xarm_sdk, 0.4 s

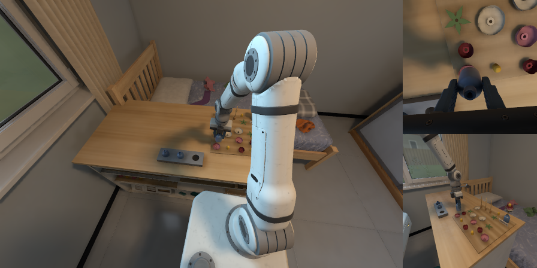R 491 145 114, 1 -1 -100, -3 -100 1, 39. Base. Camera -3 163 757, 60 11 -79, 17 -98 0
arm.set_servo_cartesian([490.8, 145.0, 114.1, 179.6, -0.3, -1.6])
arm.set_gripper_position(301)
base.move(0.0, 0.0, 0.0)

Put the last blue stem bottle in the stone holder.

arm.set_servo_cartesian([427.7, 220.8, 110.1, 179.8, -0.1, -1.5])
arm.set_gripper_position(5)
